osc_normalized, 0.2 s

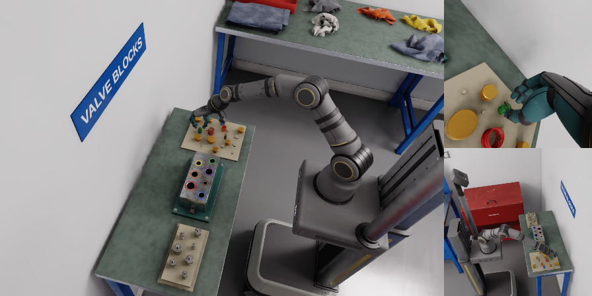R 612 -159 50, 0 1 -100, 100 9 0, 20, tips 13 23 104, 20 55 105, 6 56 105. Base. Camera 391 687 1018, 8 -62 -78, -97 -24 9

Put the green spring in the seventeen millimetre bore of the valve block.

[-0.006, 0.002, -0.045, 0.000, 0.000, 0.000, 0.50, 0.000, 0.000, 0.000, 0.000, 0.000, 0.000, 0.000, 0.000, 0.000, 0.000, 0.000, 0.000]
